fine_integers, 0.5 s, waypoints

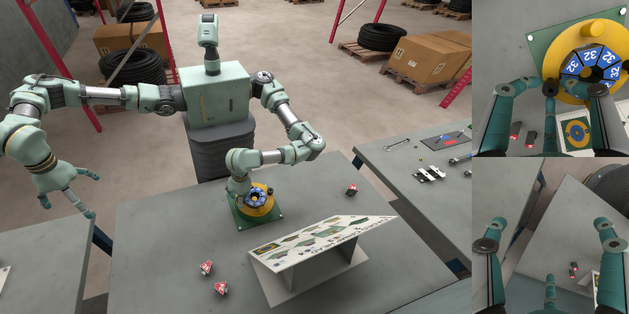R 385 -521 1153, 0 0 -100, 0 100 0, 142, tips 0 -82 147, 71 41 147, -71 41 147. L 414 -13 951, 0 0 -100, -27 96 0, 37, tips 0 26 147, 24 -13 147, -22 -13 146. Base. Camera 860 -168 1702, -65 21 -73, 30 95 0
38479,-52124,115288,-25,-31405,-30,14210,0,-8182,14668,7069,4080,14674,-7071,4081,14674,41423,-1344,95064,4295,-31088,-54,3677,0,2640,14702,2356,-1314,14704,-2226,-1299,14609,0,0,0

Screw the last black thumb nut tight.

38495,-52122,115288,-25,-31416,-13,14210,0,-8180,14669,7068,4079,14675,-7068,4079,14675,41347,-1325,95138,4286,-31091,-52,1158,0,1685,14707,1472,-887,14715,-1579,-906,14690,-5,11,1
